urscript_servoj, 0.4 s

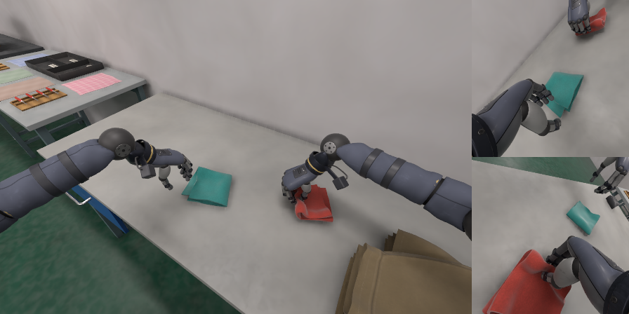R joints 67 44 -77 84 96 -69 -56, 539 -195 835, 0 -18 -98, 0 98 -18, 8, tips 15 27 125, 21 51 125, 4 48 126, -13 47 121, -28 49 110. L joints 63 52 -65 102 76 -58 -3, 557 178 907, 0 -1 -100, -67 74 -1, 42, tips 15 -18 124, 21 -75 126, 4 -75 126, -13 -76 122, -27 -78 109. Torso joints 669. Base. Head 0 42. Camera 134 0 1387, 74 0 -67, 0 -100 0
servoj([1.1723, 0.7729, -1.3434, 1.4706, 1.6830, -1.2096, -0.9836]) # right
rq_move(235) # right
set_thumb([0.015, 0.027, 0.125]) # right
set_index([0.021, 0.051, 0.125]) # right
set_middle([0.004, 0.048, 0.126]) # right
set_ring([-0.013, 0.047, 0.121]) # right
set_little([-0.028, 0.049, 0.110]) # right
servoj([1.0910, 0.9079, -1.1394, 1.7799, 1.3298, -1.0163, -0.0510]) # left
rq_move(143) # left
set_thumb([0.015, -0.018, 0.124]) # left
set_index([0.021, -0.075, 0.126]) # left
set_middle([0.004, -0.075, 0.126]) # left
set_ring([-0.013, -0.076, 0.122]) # left
set_little([-0.027, -0.078, 0.109]) # left
set_torso([0.669])
set_base([0.000, 0.000, 0.0000])
set_head([-0.0005, 0.7315])

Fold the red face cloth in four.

servoj([1.1909, 0.8116, -1.3055, 1.4919, 1.7292, -1.2464, -0.9993]) # right
rq_move(255) # right
set_thumb([0.017, 0.050, 0.118]) # right
set_index([0.020, 0.041, 0.121]) # right
set_middle([0.004, 0.042, 0.123]) # right
set_little([-0.028, 0.050, 0.109]) # right
set_ring([-0.013, -0.075, 0.122]) # left
set_base([0.000, 0.000, 0.0003])
